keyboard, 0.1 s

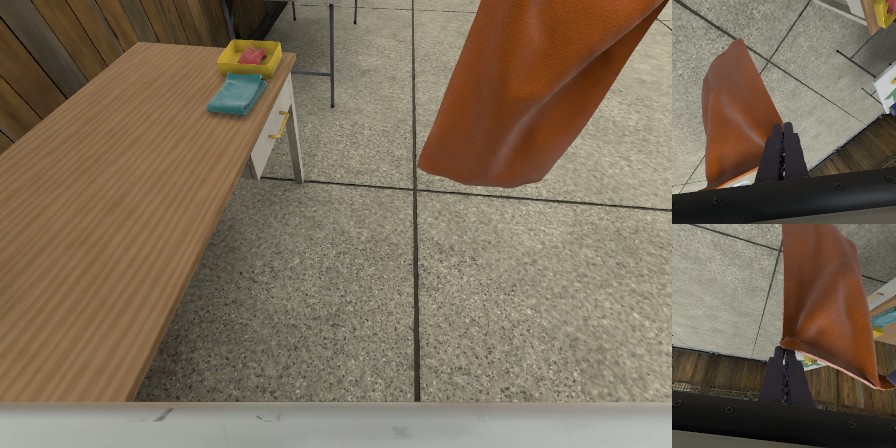R 400 56 399, -3 58 81, -100 0 -3, 5. L 183 55 446, 28 71 64, -64 -36 68, 3. Base. Head 0 55. Camera 1351, 0 81 58, 100 0 0

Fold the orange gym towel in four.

R> x2 L> x1 B 0 0 -1.9
